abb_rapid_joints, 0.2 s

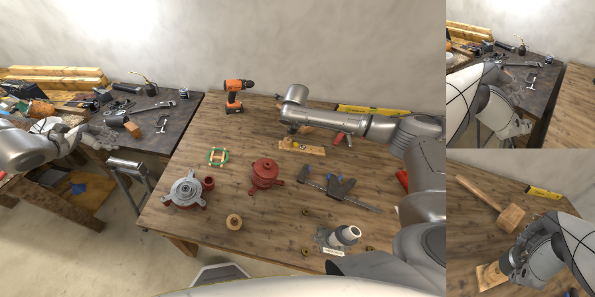R joints 54 62 -67 97 43 -91 114, 688 -439 156, 0 0 -100, 43 -90 0, 38, tips 14 23 134, 26 78 135, 6 77 135, -11 44 64. L joints 31 90 -38 117 -121 34 -88, 580 321 266, 27 -58 -77, -91 -42 0, 34, tips 14 -26 134, 26 -76 135, 7 -76 136, -11 -43 71. Torso joints 893. Base. Camera 134 -11 689, 65 -9 -76, -14 -99 0
T_ROB_R: MoveAbsJ [54.2,62.1,-67.2,96.7,42.6,-90.9,114.1], vmax, fine, tool0;
T_ROB_R: g_MoveTo 38.4;
T_ROB_R: Set_thumb [14.0,22.9,134.2];
T_ROB_R: Set_index [26.5,77.5,135.4];
T_ROB_R: Set_middle [6.0,77.4,135.5];
T_ROB_R: Set_ring [-10.7,44.0,63.6];
T_ROB_L: MoveAbsJ [31.0,90.4,-38.1,117.0,-120.8,34.0,-88.4], vmax, fine, tool0;
T_ROB_L: g_MoveTo 33.9;
T_ROB_L: Set_thumb [14.4,-25.7,134.5];
T_ROB_L: Set_index [25.6,-75.5,135.3];
T_ROB_L: Set_middle [6.6,-75.9,135.5];
T_ROB_L: Set_ring [-10.6,-43.4,71.1];
Set_torso [893.2];
Set_base [0.0,0.0,0.0];

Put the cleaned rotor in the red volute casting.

T_ROB_R: MoveAbsJ [55.3,62.9,-66.0,97.8,44.0,-92.6,113.2], vmax, fine, tool0;
T_ROB_R: g_MoveTo 23.6;
T_ROB_R: Set_thumb [17.1,59.3,121.9];
T_ROB_R: Set_index [23.9,58.3,130.3];
T_ROB_R: Set_middle [5.7,59.4,129.2];
T_ROB_R: Set_ring [-10.7,44.4,61.6];
T_ROB_L: MoveAbsJ [31.0,90.4,-38.1,117.0,-120.8,34.0,-88.5], vmax, fine, tool0;
T_ROB_L: g_MoveTo 33.6;
T_ROB_L: Set_thumb [14.2,-25.8,134.5];
T_ROB_L: Set_index [25.6,-75.8,135.5];
T_ROB_L: Set_middle [6.6,-75.9,135.6];
T_ROB_L: Set_ring [-10.6,-43.7,70.5];
Set_base [0.0,0.1,0.0];
